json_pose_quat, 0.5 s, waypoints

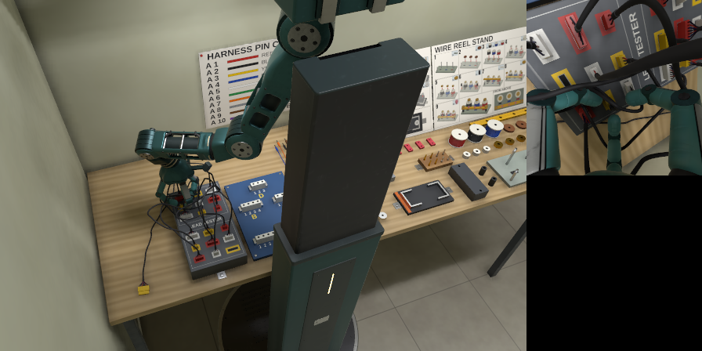R 232 270 844, -36 0 -93, -57 79 22, 34, tips 0 -26 135, 22 13 136, -21 12 136. Base. Camera -630 386 1924, 61 -26 -75, -38 -93 2
{"arm": {"position": [0.232, 0.270, 0.844], "rotation": [0.171, 0.317, -0.931, -0.060], "gripper": 0.034, "thumb": [0.000, -0.026, 0.135], "index": [0.022, 0.013, 0.136], "middle": [-0.021, 0.012, 0.136]}, "base": [0.000, 0.000, 0.000]}

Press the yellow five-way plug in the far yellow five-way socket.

{"arm": {"position": [0.230, 0.269, 0.845], "rotation": [0.172, 0.317, -0.931, -0.060], "gripper": 0.043, "thumb": [0.000, -0.030, 0.137], "index": [0.024, 0.014, 0.137], "middle": [-0.026, 0.015, 0.137]}, "base": [0.001, 0.000, 0.000]}
